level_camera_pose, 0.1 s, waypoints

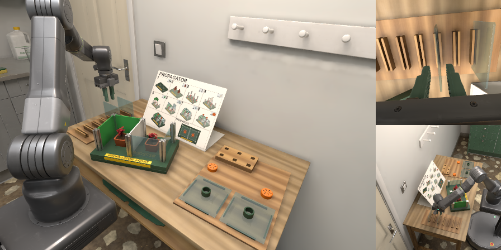R -391 457 1052, 0 100 0, 59 0 81, 24. Base. Camera 600, 2 50 87, 100 -4 0
R402614513500600500559500581024 B500500500

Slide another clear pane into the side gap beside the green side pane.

R403626513500600500558500581024
